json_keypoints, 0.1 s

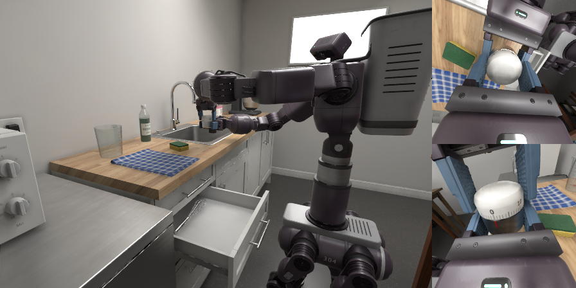R 655 102 426, -1 99 11, 100 1 1, 61. L 655 95 467, 4 -25 -97, -99 -14 0, 61. Camera 110 1136 643, 41 -87 -26, -90 -43 1
{"right": {"points": [656.3, -17.7, 413.0, 614.3, 101.0, 426.2, 695.1, 102.0, 426.7]}, "left": {"points": [649.8, 125.3, 583.3, 614.6, 89.4, 467.2, 694.7, 101.0, 467.4]}}

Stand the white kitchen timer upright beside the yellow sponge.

{"right": {"points": [655.9, -17.2, 413.0, 602.5, 101.8, 426.1, 708.3, 102.2, 426.7]}, "left": {"points": [649.2, 125.0, 583.5, 617.6, 89.2, 467.3, 691.2, 100.7, 467.6]}}
